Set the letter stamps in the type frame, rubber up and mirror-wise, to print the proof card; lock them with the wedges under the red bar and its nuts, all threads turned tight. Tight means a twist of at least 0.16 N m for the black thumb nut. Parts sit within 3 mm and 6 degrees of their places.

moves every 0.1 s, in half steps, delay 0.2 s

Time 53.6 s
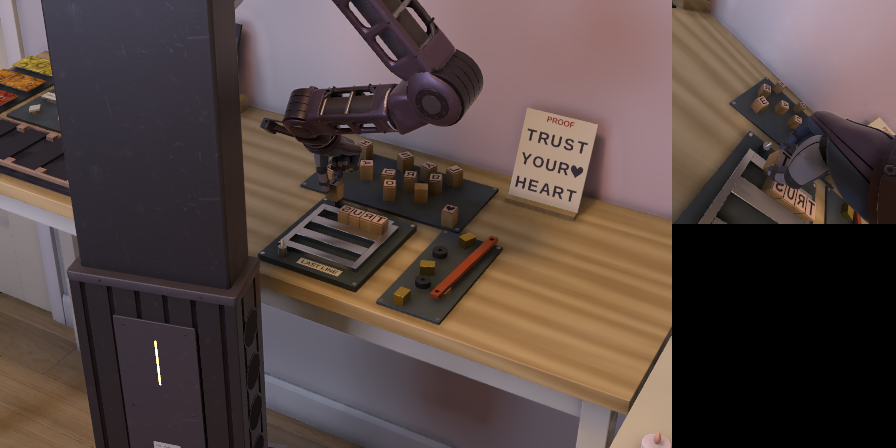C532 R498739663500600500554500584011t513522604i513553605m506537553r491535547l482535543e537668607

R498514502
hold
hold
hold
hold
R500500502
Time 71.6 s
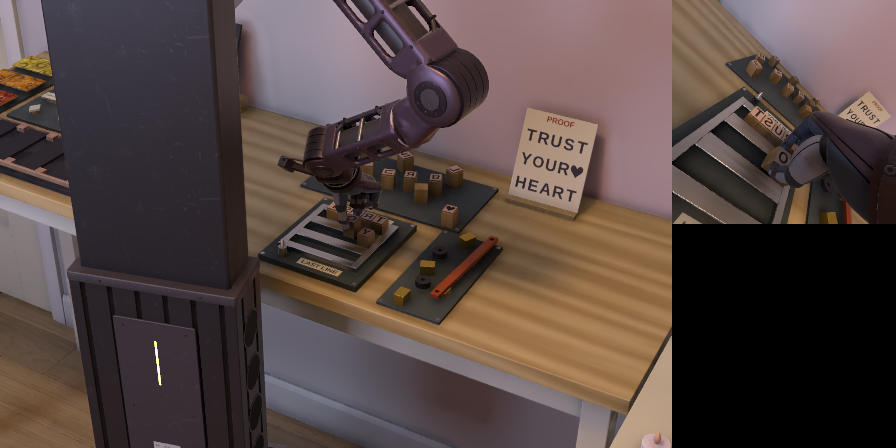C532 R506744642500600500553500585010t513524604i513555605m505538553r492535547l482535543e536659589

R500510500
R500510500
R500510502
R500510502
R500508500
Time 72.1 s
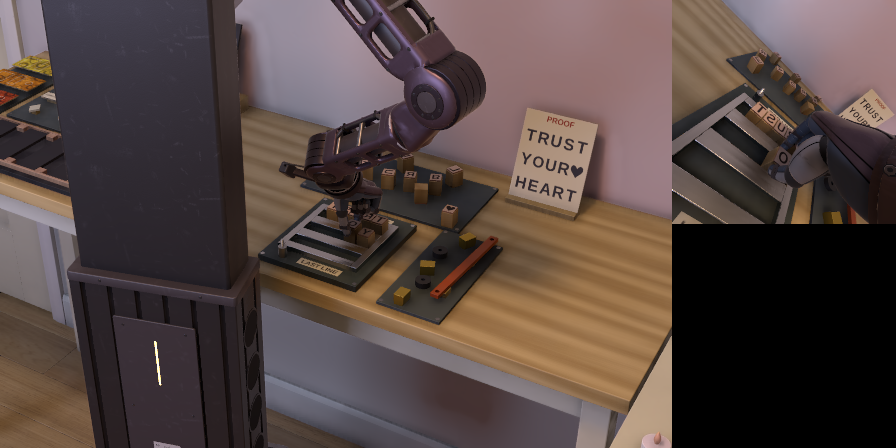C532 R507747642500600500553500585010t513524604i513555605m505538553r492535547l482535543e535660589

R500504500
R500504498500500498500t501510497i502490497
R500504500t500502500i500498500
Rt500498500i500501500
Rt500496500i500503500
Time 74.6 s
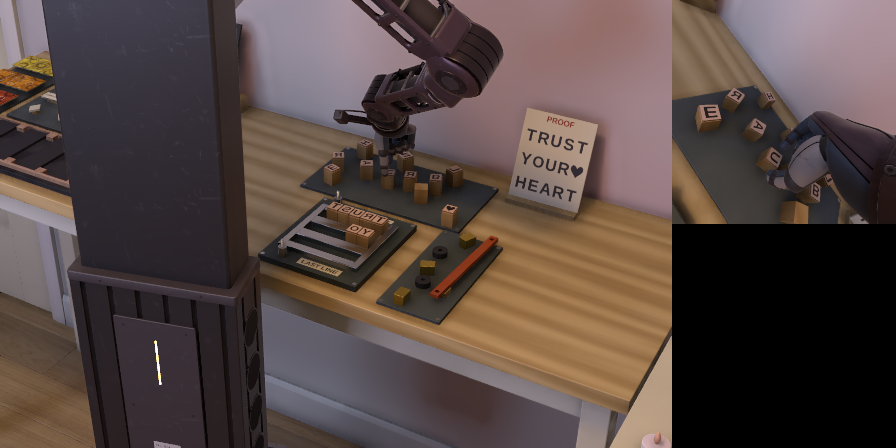C532 R524744690500600500525500597019t512517604i513561606m505536562r492534555l482533550e545662618

R498500500
hold
R498504500
R498514498
R498524498t500505500i500494500
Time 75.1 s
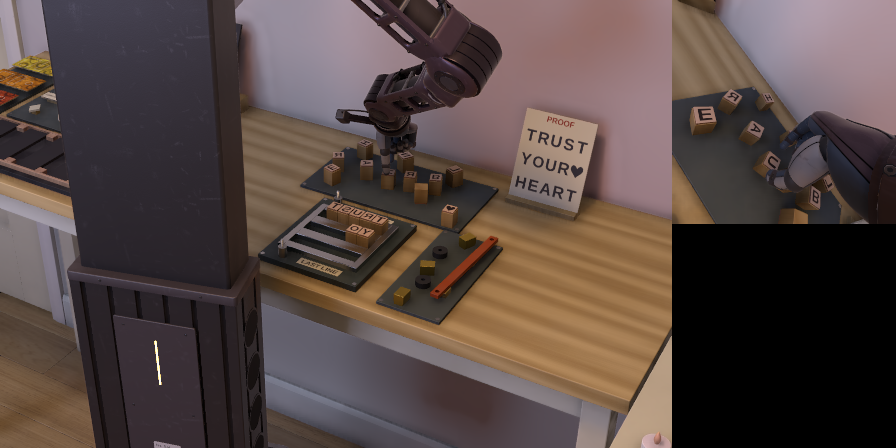C532 R525745692500600500524500597019t512517604i513561606m505536562r492534555l482533550e545663619

R498524500
R498520500i500494500
Rt500504500i500494500
Rt500504500i500494500
Rt500502500
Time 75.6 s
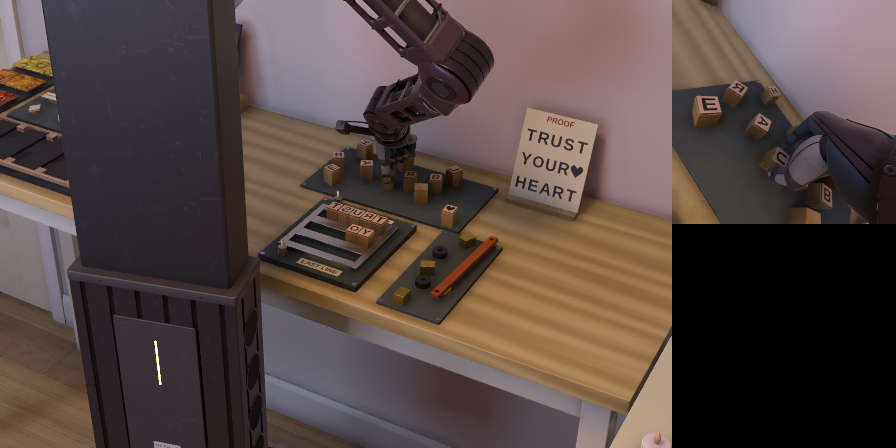C532 R524750691500600500524500597012t512522604i513555606m505536562r492534555l482533550e542666620

Rt501504499i501494498
Rt501510497i502489496m500500498r500500498l500500498
Rt502516495i503485494m500500497
R498496502r500500497
R498488500t501516495i502485495m500500497l500500498
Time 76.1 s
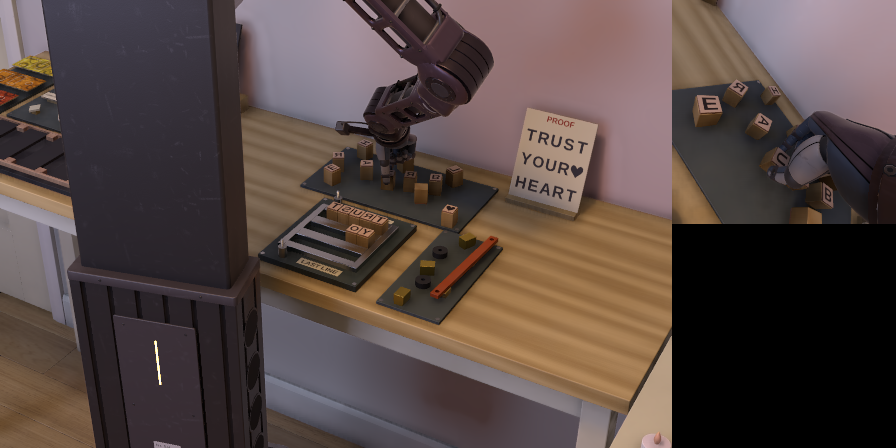C532 R524750691500600500524500597010t513522604i513552605m505537561r492534554l482533549e542666620

R498476500m500500497r500500498
R498462500r500500498l500500498
R496456498498494500500
R493468491498484500500m500500497r500500498l500501498
R490484481500472500500
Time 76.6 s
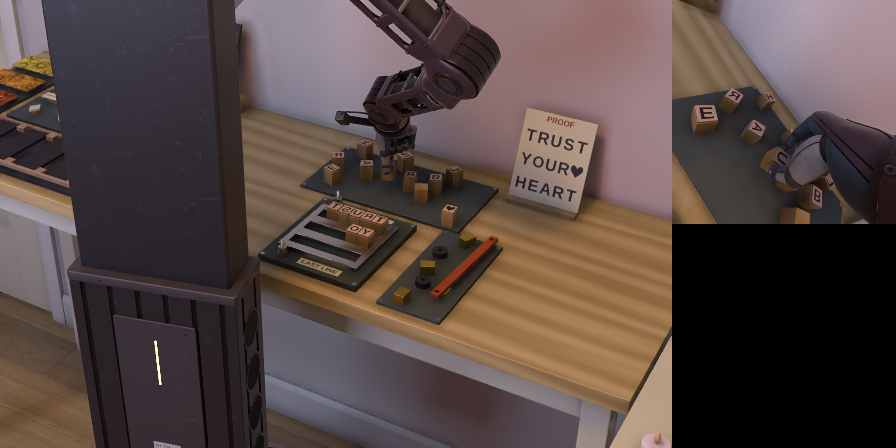C532 R524744691500600500524500597009t513524604i513552606m506537557r492534551l482533546e545663619

R485494472500454500500r500500498l500501498
R480500466500446500500m500501498r499501498
R483504472500454500500
R488510479500466502500
R493524491500482502500
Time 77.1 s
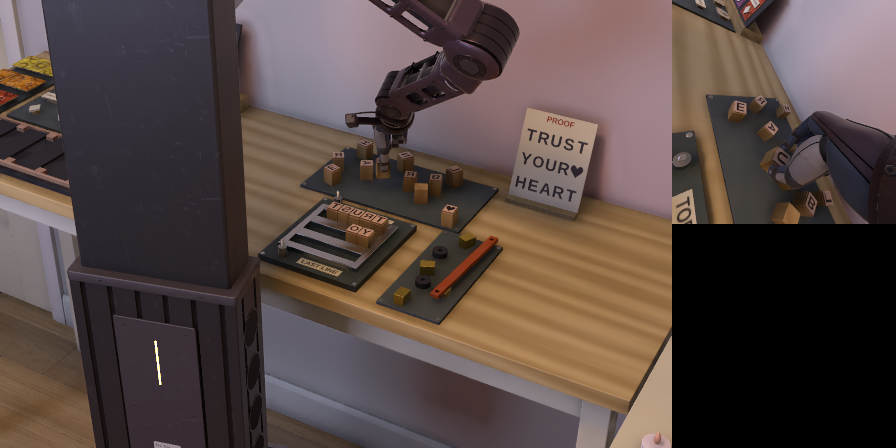C532 R521741685501600500489500599009t512524604i513552606m506537554r492534548l482534544e551655618

R496536496r500501499l500501499
R496534498
R498522500
R500510500
hold
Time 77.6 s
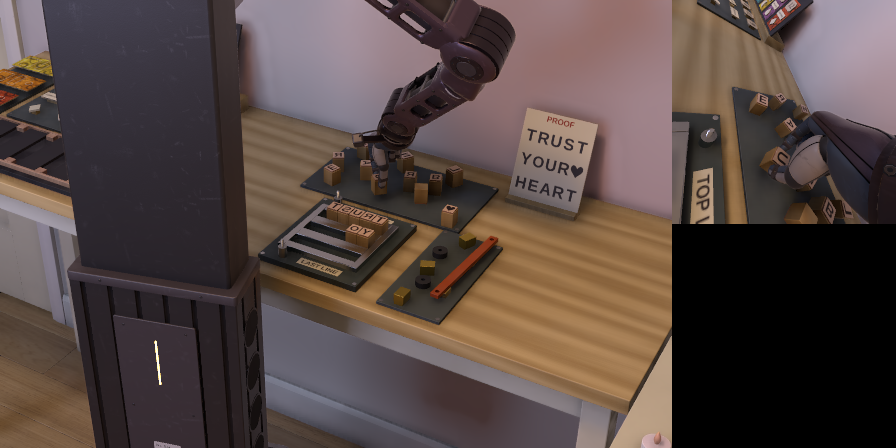C532 R520748683500600500478500597009t512524604i513552606m506538553r491535547l482535543e550657619

hold
hold
R498502502
R498506502
R498506502
R498506500
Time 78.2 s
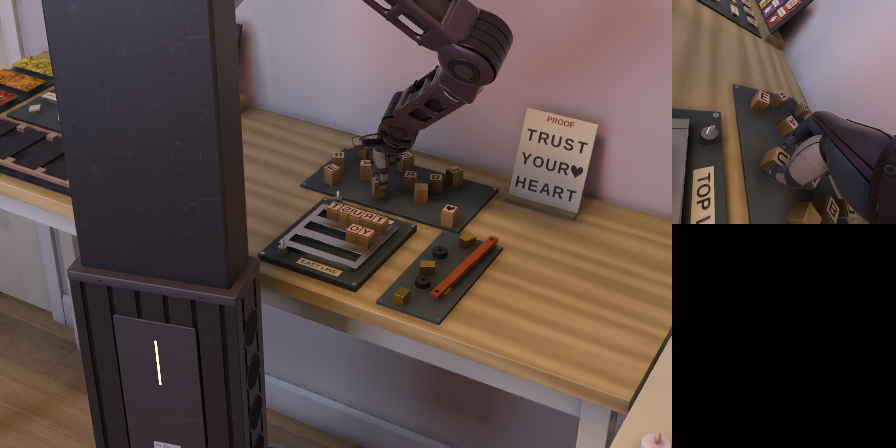C532 R520749683500600500478500597009t512524604i513552606m506538553r491535547l482535543e549658619

hold
hold
Rt502513496i503486495
Rt501506499i501493498
Rt500499500i500501500
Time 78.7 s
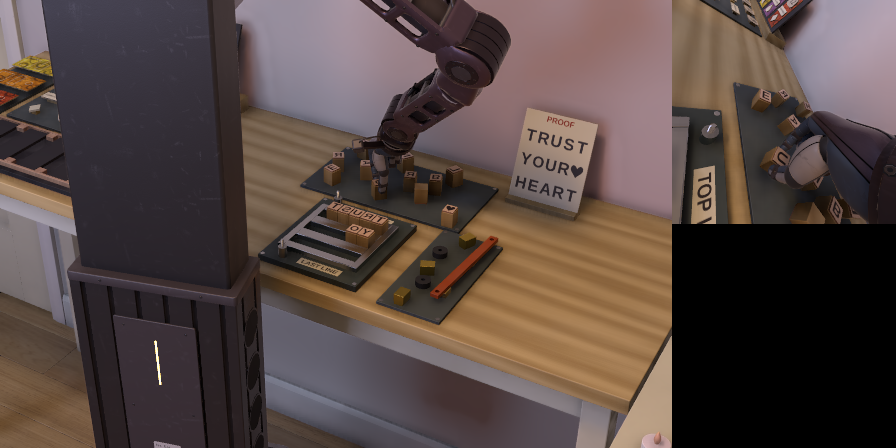C532 R520750683500600500478500598009t512524604i513552606m506538553r491535547l482535543e548659619

Rt500498500i499503500
Rt500496500i500505500
Rt500493500i500509500m500500502r500499502l500499501
Rt500495500i500507500m500500505r500499505l500498504
Rt500498500i500504500r500499505l500499503
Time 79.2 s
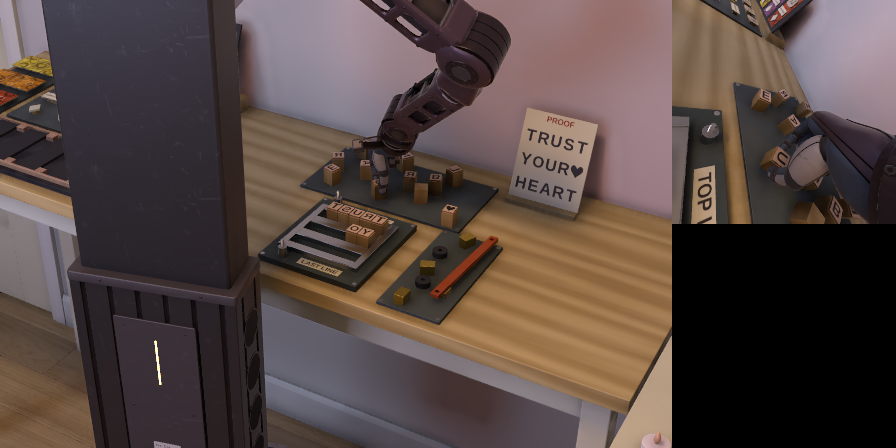C532 R520750683500600500478500598014t513520604i513556606m506538553r491535547l482535543e548659619

Rm500500505r500500503l501498503
Rt500501500m500499504r500500502l501499504
Rm500499504r500500502
Ri500499499
Rr500500502
